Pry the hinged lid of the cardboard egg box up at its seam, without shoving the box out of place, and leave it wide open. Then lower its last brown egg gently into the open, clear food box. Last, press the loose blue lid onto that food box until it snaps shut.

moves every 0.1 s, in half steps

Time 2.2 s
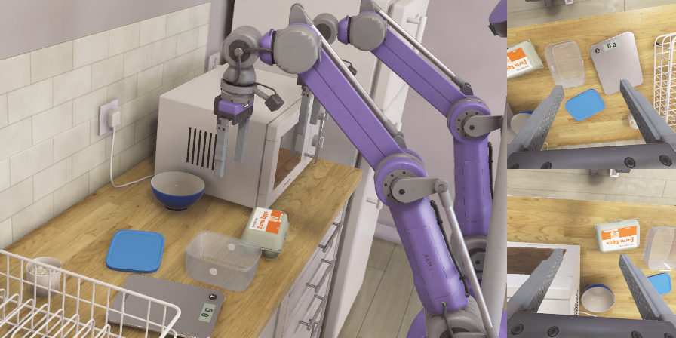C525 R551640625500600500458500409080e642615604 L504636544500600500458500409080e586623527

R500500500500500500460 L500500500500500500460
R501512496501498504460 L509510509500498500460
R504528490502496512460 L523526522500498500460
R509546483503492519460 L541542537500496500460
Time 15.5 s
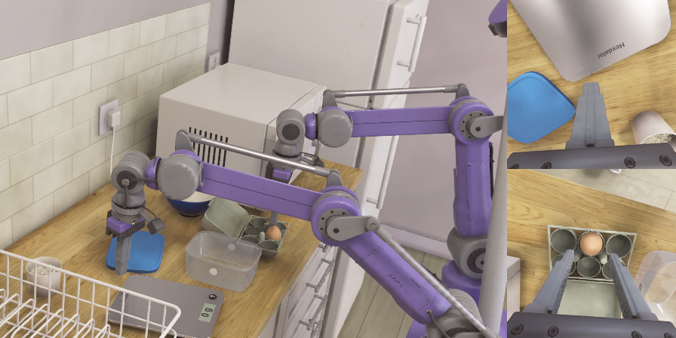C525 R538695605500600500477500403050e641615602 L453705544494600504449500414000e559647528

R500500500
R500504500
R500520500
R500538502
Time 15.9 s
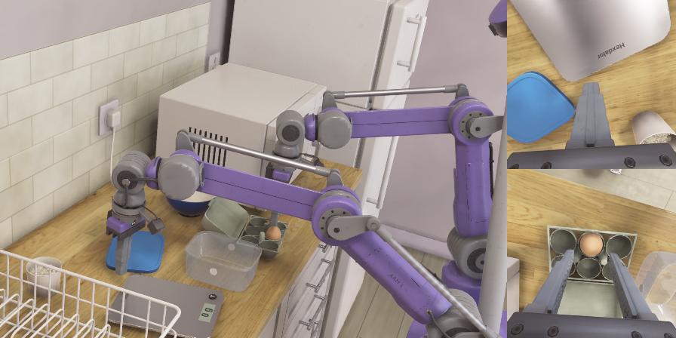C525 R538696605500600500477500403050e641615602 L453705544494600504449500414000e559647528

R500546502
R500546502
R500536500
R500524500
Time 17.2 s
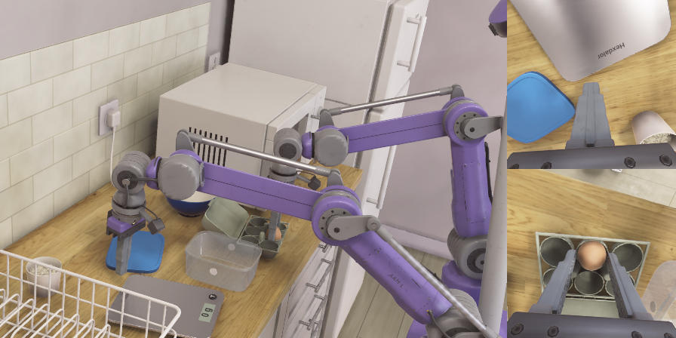C525 R538707605500600500476500403044e638616602 L453705544494600504449500414000e560647528

hold
R500500500500500500497
hold
R500500500500500500497
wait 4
R500480500
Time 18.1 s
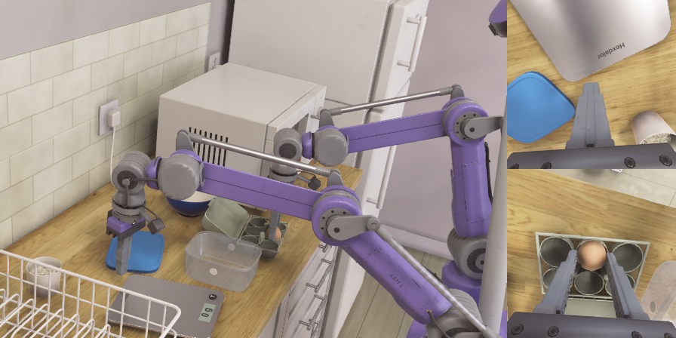C525 R538707605500600500476500403039e638616602 L453705544494600504449500414000e560647528

R498456500500498500500
R495438495499494506500
R490430488500490512500
R476428470501484518500
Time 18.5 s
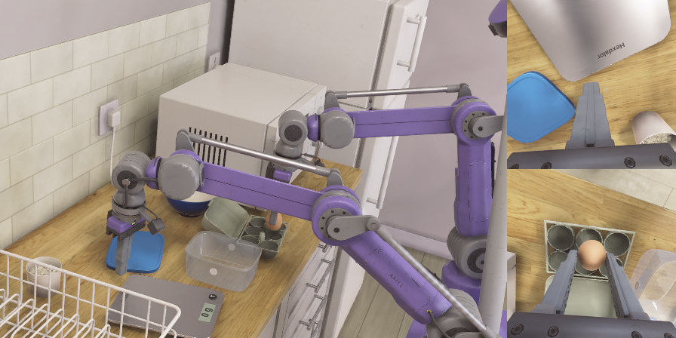C525 R537693603494600500482499402039e642614602 L453705544494600504449500414000e560647528

R461434451501478522500
R448456433500476524500
R438480419500478524500
R435494413500478524500
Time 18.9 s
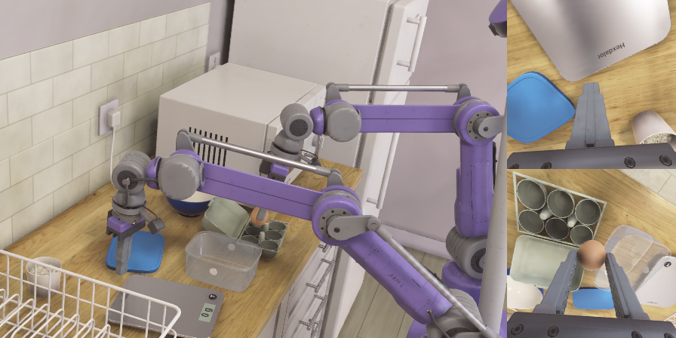C525 R527685590479598499497498400039e643614601 L453705544494600504449500414000e560647528

R435500413500478524500
R438506417500478524500
R443512424501480522500
R456518443499486518500
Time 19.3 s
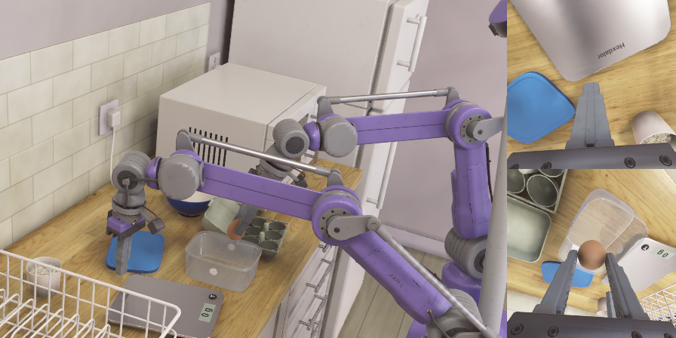C525 R514686573463593495513500401039e637616598 L453705544494600504449500414000e560647528

R473520463498490512500
R488514484499494506500
hold
R500500500
hold
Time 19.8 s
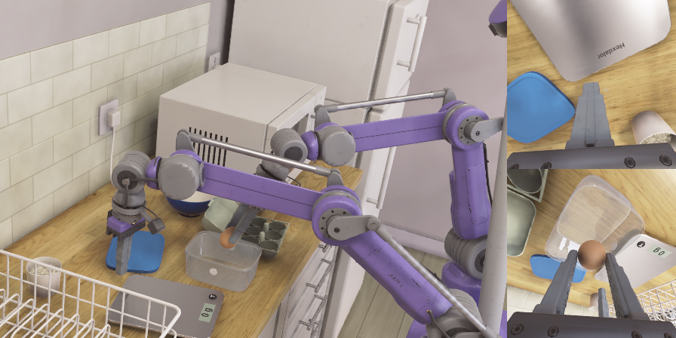C525 R510689568458591493518500402039e636616597 L453705544494600504449500414000e560647528

R500504500
R500522500
R500544502
R500560502
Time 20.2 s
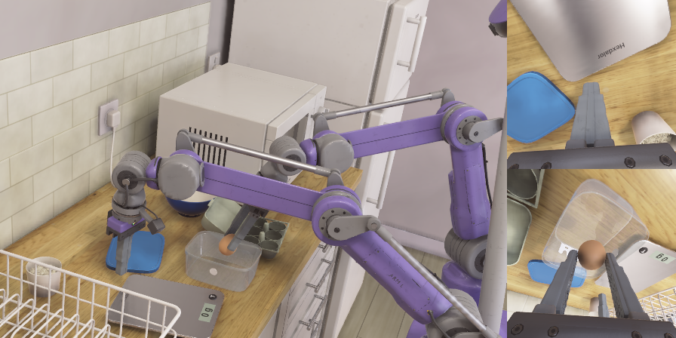C525 R510696568458591493518500402039e635617597 L453705544494600504449500414000e560647528

R500564500
R502554500
R502538500
R500524500
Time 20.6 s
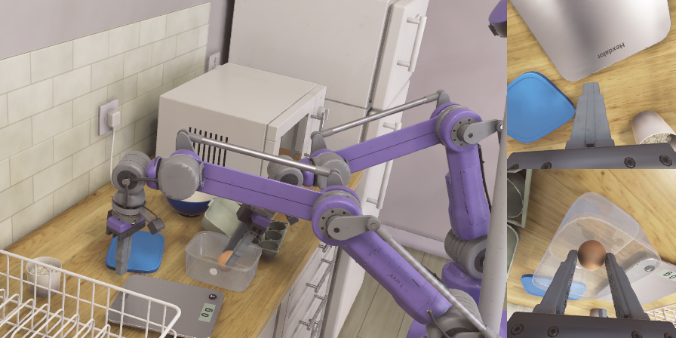C525 R510706568458591492518500402039e632618597 L453705544494600504449500414000e560647528

R500514500
R500508500
hold
hold
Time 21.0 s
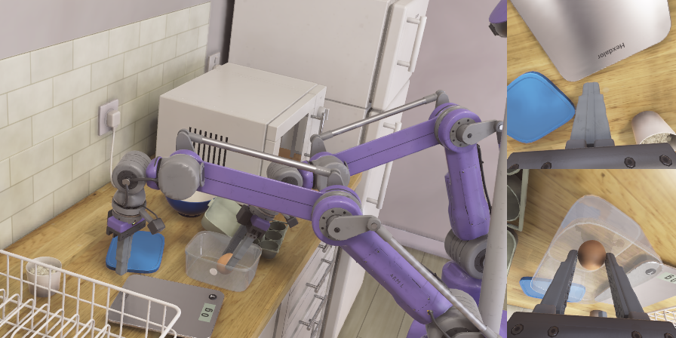C525 R510707568458591492518500402039e631618597 L453705544494600504449500414000e560647528

R500502500500500500511
hold
hold
hold
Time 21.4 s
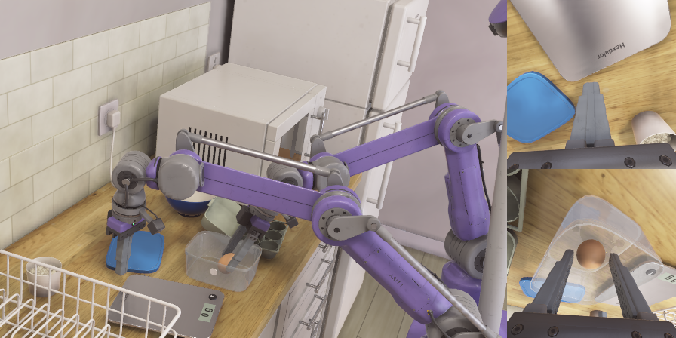C525 R510707568458591492518500402050e631618597 L453705544494600504449500414000e560647528

hold
hold
hold
hold
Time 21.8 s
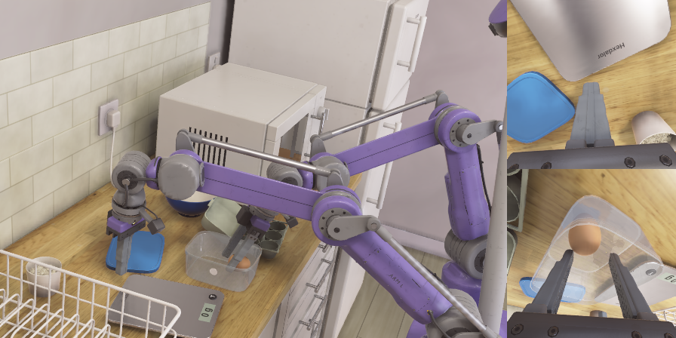C525 R510707568458591492518500402050e631618597 L453705544494600504449500414000e560647528

hold
R500476500 L499502504500496500500
R498448502 L499502508500490502500
R488428510504496501500 L498500510500484502500
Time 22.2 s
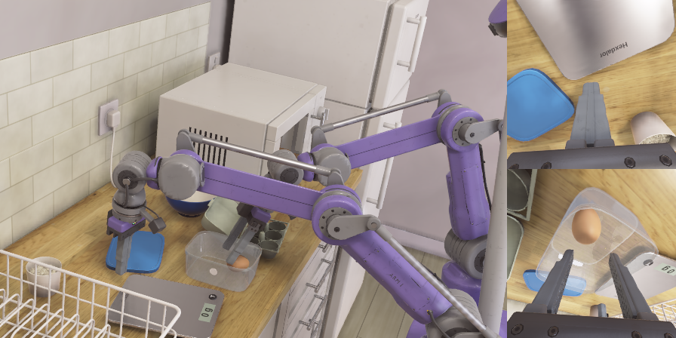C525 R510700568458591493518500402050e633617597 L453705545493600503453500412000e560646528

R475424520508492501500 L498500512500480502500
R449450541512488504500 L498502514500478502500
R426482557517484505500 L498502514500478502500
R415500566519480505500 L496502514500476502500
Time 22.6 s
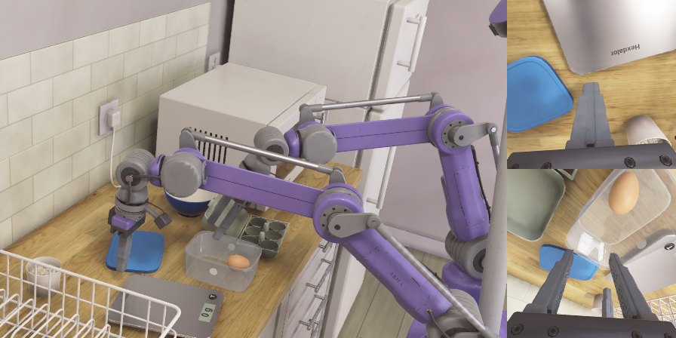C525 R498691578457590498528511405050e628620597 L452705548491600502468499405000e560646529

R414504567519478505500 L496502514499474504500
R416506568521480507500 L498502514499474504500
R417506566521480507500 L500502514500476502500
R415506566521480507500 L498502514500476502500
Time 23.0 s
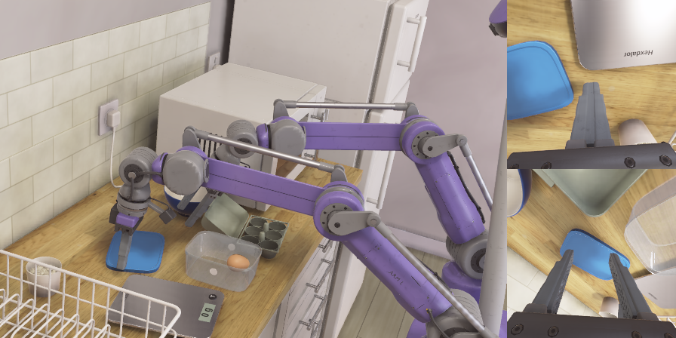C525 R479692592453588504542526413050e614628597 L452706551489599500487498401000e561646531

R415506566521480505500 L496502514499474504500
R415506566521480505500 L496502512499476504500
R417508564521480507500 L496504510500480502500
R425524553521478507500 L497504508500482502500
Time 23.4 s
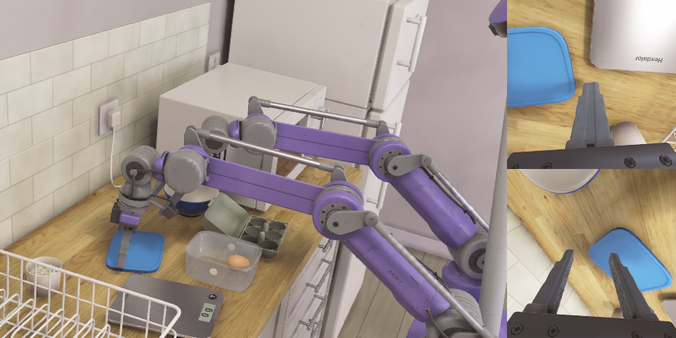C525 R461694606449585510553541426050e599643599 L451706553487599497504498400000e561646533

R433540542519480507500 L497504506500484502500
R454544525515484504500 L498504502500488500500
R474538512512490504500 L498504500500492500500
R487522504
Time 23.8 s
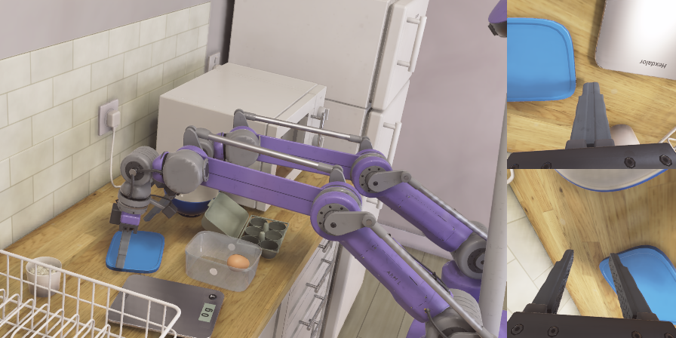C525 R453703611445583513559549436050e591654600 L451707553486599496512497401000e560647533

hold
R500500500500500500500
hold
R500502500500500500460
R500508498500500500460 L500504500
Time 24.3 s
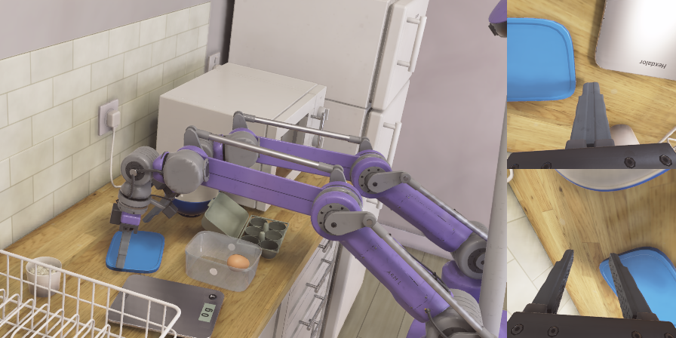C525 R452703611445582513559550436048e590655600 L451707553486599496512497401000e560647533

R501514496500500500460 L500510500
R501518496500500500460 L500512502
R501518496 L500510502
R501518496 L500510502
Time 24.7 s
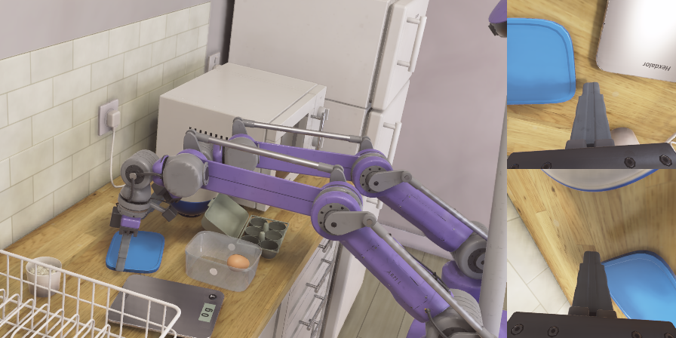C525 R452707610445582513559550436000e591654600 L451709554486599496512497401000e560647533

R499518496 L502512500
R499520496 L502518502
R501522496 L499520504
R501520494 L499518508
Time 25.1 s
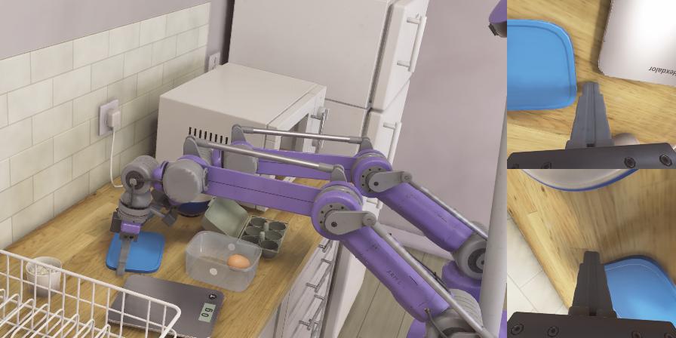C525 R452712609445582513559550436000e591654600 L451713554486599496512497401000e561647534

R500514490 L500512510
R500506486 L500506514
R501500484 L500502514
L500500510
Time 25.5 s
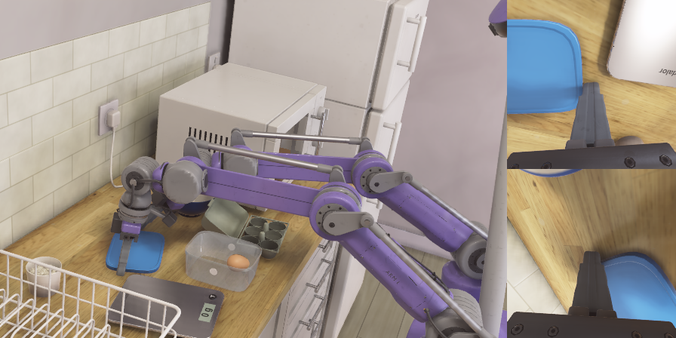C525 R452713606445582514559550436000e591654599 L451714557486599496512497401000e560648535

R499500494
L501500506500500500500
R501500494
hold
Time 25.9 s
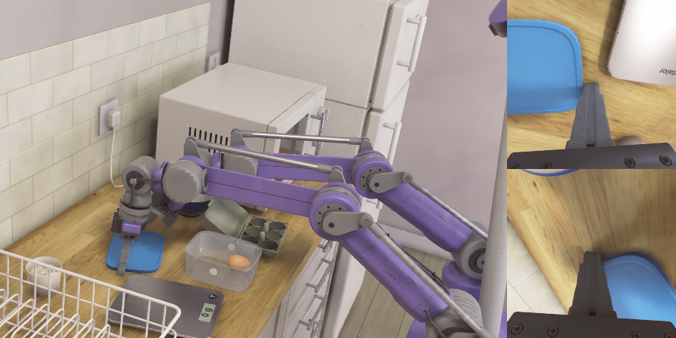C525 R452713607445582514559550436000e591654599 L451714557486599495512496401000e560648535

R499496494 L501496504
R501482494 L501482504
R503464494 L503464505
R505442493 L508442503
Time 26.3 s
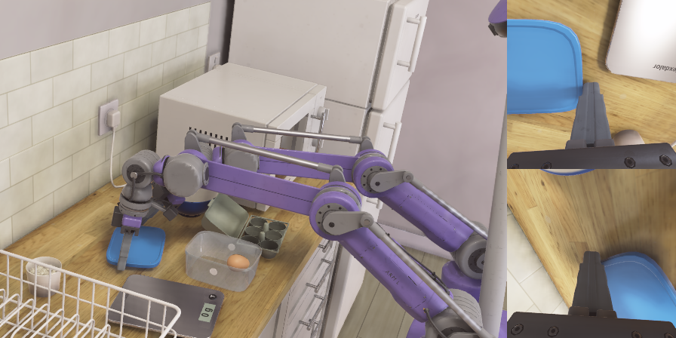C525 R453708607445582514559550436000e591654599 L451709557486599495512496401000e560648535

R509428491498498500500 L512428502502498500500
R514426488498492500500 L523426498502494500500
R516432486498486502500 L537432496502488500500
R519452481500476502500 L562452494502476500500
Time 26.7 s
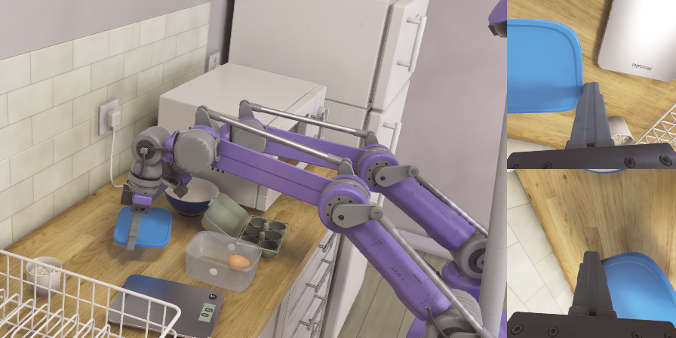C525 R455695605445583511562550439000e593650599 L455696555487599494516497401000e564643534

R524474475500466500500 L580474492502466500500
R525488472498462500500 L588490492500462500500
R525496468498460500500 L590498492500462500500
R526500466498460500500 L590500496502462498500
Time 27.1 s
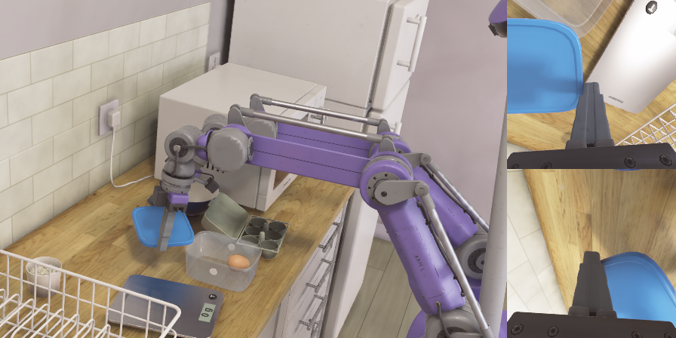C525 R461691600444582495577550460000e599642601 L475693552488599490544497410000e581627531

R528500464498460500500 L587500498502462498500
R528500462498460500500 L587500500502462500500
R531500460498460500500 L587500502500460500500
R533500459498460500500 L586502505500460500500
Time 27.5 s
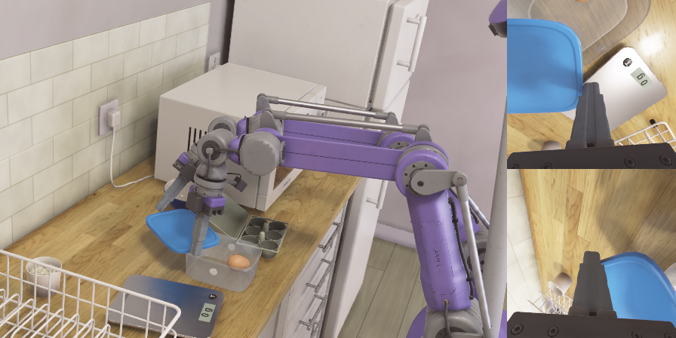C525 R467691593447582479585550483000e603638602 L494693552491599487568497427000e596618528

R535502457498460498500 L584502507502462498500
R535500455498460498500 L582500507502462498500
R538500453498460500500 L580500509502460500500
R542500454498460500500 L577502510502460500500
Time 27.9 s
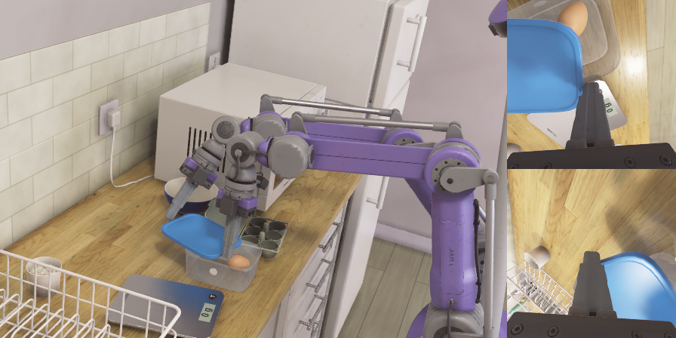C525 R474692585455582466586550507000e605635603 L511693553495599486586497448000e609614525

R544500454498460498500 L577502514500462500500
R542504454498460498500 L570504515500464500500
R539508456498464498500 L561508514502466500500
R532512465498472498500 L545512511502472500500
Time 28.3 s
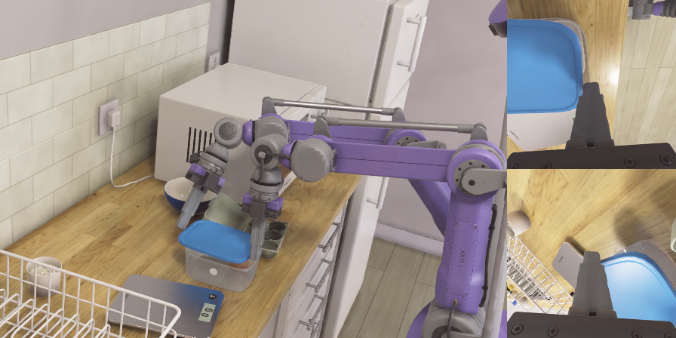C525 R481693577465582455582550529000e607634602 L526694555499599485596497471000e618612521

R522512475498480498500 L527512508502480500500
R512508486 L511508506
hold
L498500502500498502500
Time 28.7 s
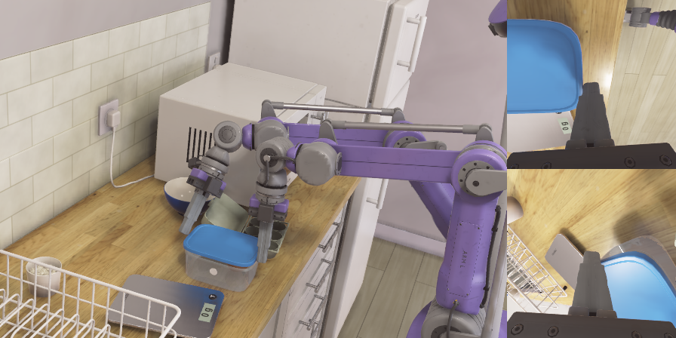C525 R483694574468582453580550533000e607634602 L529696556501599485597496477000e620612520

hold
R505498497500498498500
hold
hold
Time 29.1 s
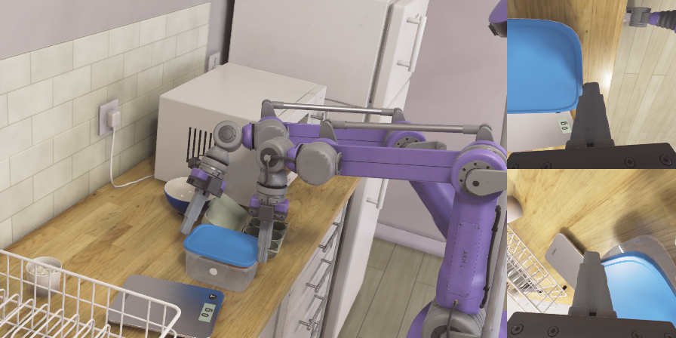C525 R483694574468583453580550534000e607634602 L529696556500599485597496478000e620612520

R505504497 L496504501
R505508495500498500500 L496510501502500502500
R505510495 L496512501
R505510495 L496510501
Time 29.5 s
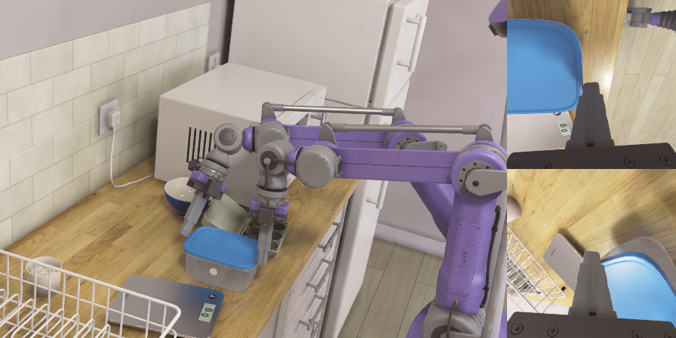C525 R483696574468582453579550534000e607634602 L529698556500599485597496478000e620612520

R505510497 L496508501
R504508499 L496508501
R504504499
R504502499498498498500
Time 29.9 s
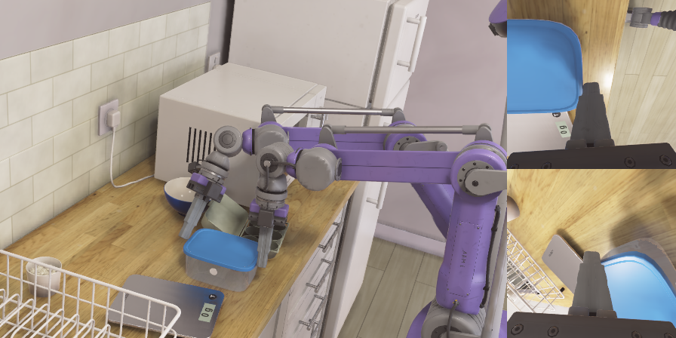C525 R483697574468582453579550534000e607634602 L529699556500599485597496478000e620612520

hold
hold
R494500501 L504500499
R487498508 L513494496
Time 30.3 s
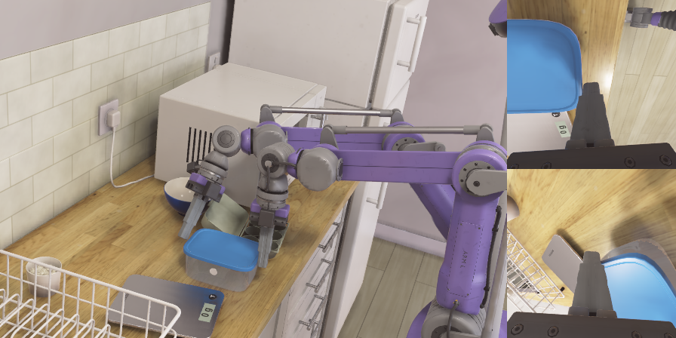C525 R482697574469582453579550535000e606635602 L530699555500599486597497478000e620612520

R488488522 L509474495
R497478534 L495458503
R499470542 L462466520
R501470547 L430486535
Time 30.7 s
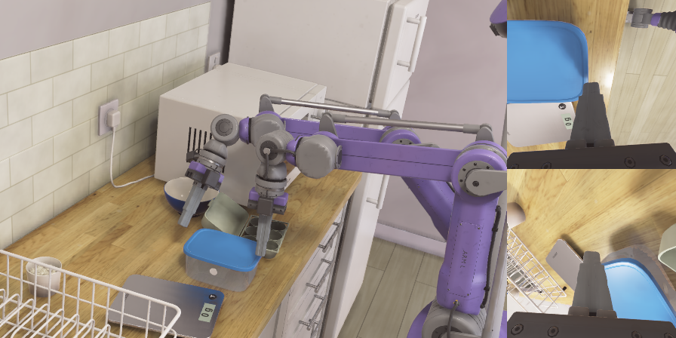C525 R482692582469582453580550535000e604637604 L526692558499599486598497478000e620612520

R498474540 L415500541
R499480530 L417504540
R502488514 L436504530
L458502522
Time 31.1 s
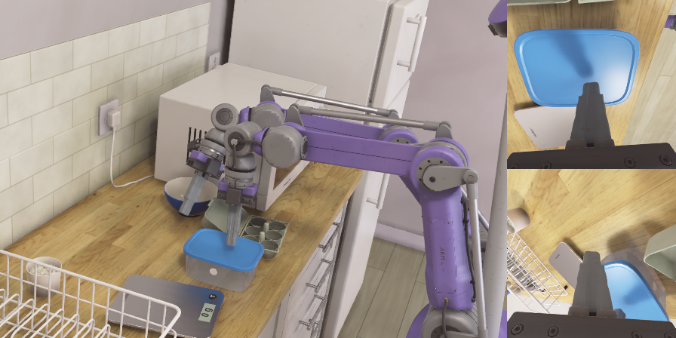C525 R481688587469582452580550535000e604637606 L510693565500599486598497478000e604615528

L480500511
hold
hold
hold
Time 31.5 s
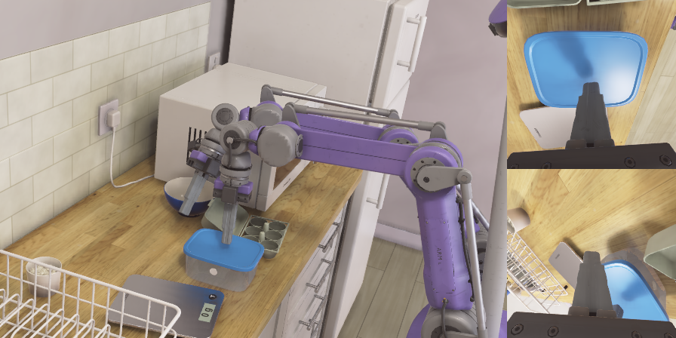C525 R482688587469582453580550535000e604637606 L508692566500599486598497478000e601616529

hold
L500514500
L500524500
L500524498
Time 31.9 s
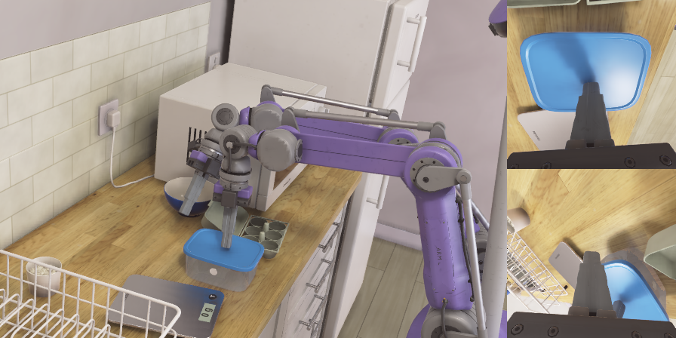C525 R482689587469582453580550535000e604637606 L508696566499599486598497478000e601617529

L500520498
L500516500
L500520500
L500526500
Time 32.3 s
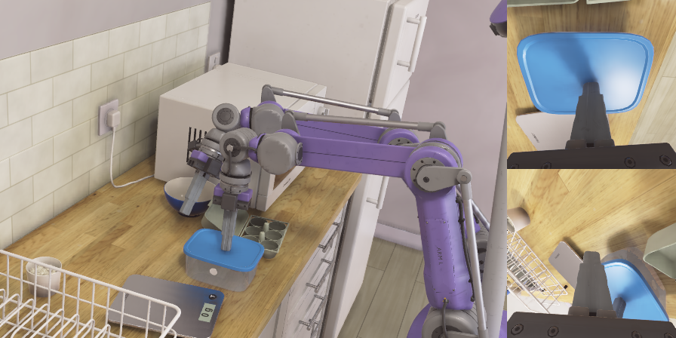C525 R482688587469582453580550535000e604637606 L509697566499599486598498478000e601617530

L500530500
hold
L500530500
hold
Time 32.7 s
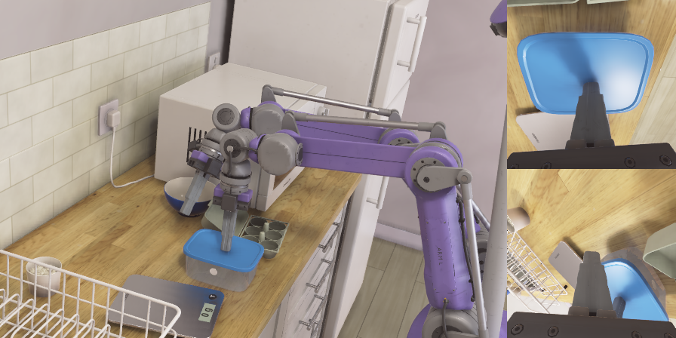C525 R482688587469582453580550535000e604637606 L508697566499599486598498478000e601617530

hold
hold
R499490508500500500540 L500508500500500498540
R502478514500500500540 L502488500500500498540
R505466519500500500540 L507464493498500498540
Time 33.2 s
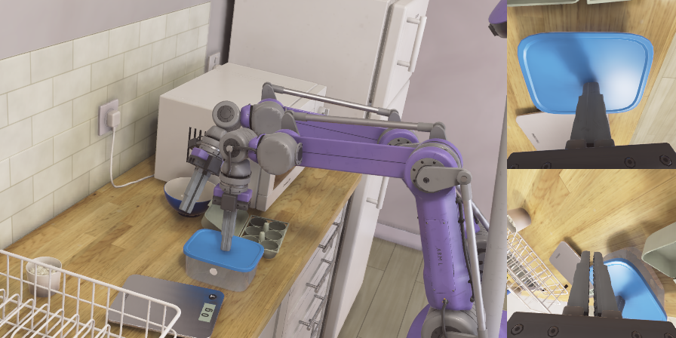C525 R482686588469582453580550535012e604637606 L508696566499599486598498478003e601617529

R509462520500500500540 L517444482498500500540
R511464518500500500540 L524432473500500500540
R510468516500500500540 L527426472500500500540
R506474513 L522436475500500500534
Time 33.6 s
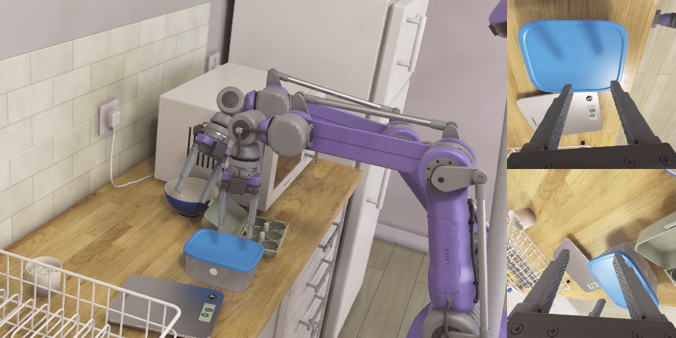C525 R484679592469583453580550535070e605636608 L513683561499599486598497478061e607614526

R504482511 L515456482
R501490506 L507478491
hold
hold
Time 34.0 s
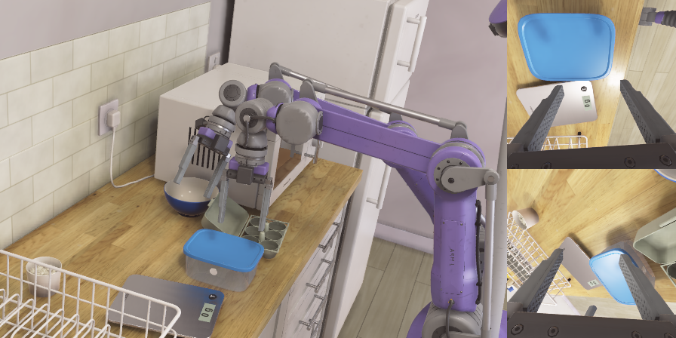C525 R485676594469583453580550535080e605637608 L515676559499599486598498478080e610613525

R500502500
hold
hold
hold
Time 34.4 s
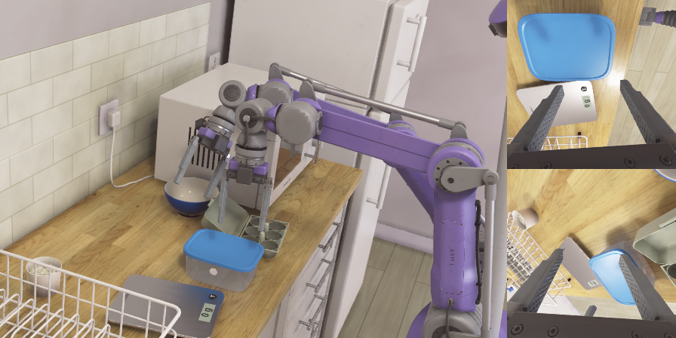C525 R485676594469582453580550535080e605637608 L515676559499599486598497478080e610613525

hold
hold
hold
hold
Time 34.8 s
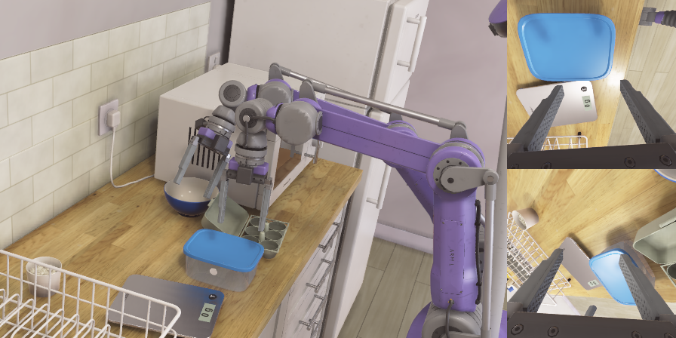C525 R485676594469582453580550535080e605637608 L515677559499599486598497478080e610613525

done
